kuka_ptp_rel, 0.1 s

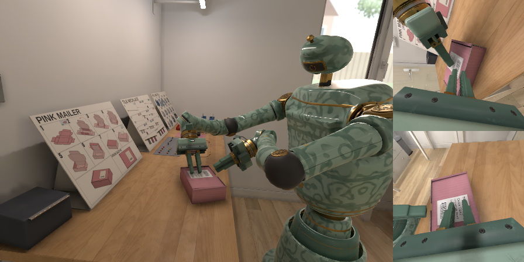R joints 77 11 -53 67 119 -95 -29, 592 44 65, -14 71 -69, 98 20 1, 18. L joints 86 13 -97 123 77 -156 83, 509 33 71, 87 13 -48, -47 -10 -88, 8. Torso joints 203. Base. Camera 668 725 377, -10 -97 -24, -99 9 5

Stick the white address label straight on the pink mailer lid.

R: PTP_REL {A1 0.26, A2 0.67, A3 -0.08, A4 1.71, A5 0.40, A6 -0.19, A7 1.40}
R: GRIP(18.1)
L: PTP_REL {A1 4.22, A2 3.77, A3 0.27, A4 4.58, A5 2.11, A6 5.06, A7 -1.36}
L: GRIP(9.2)
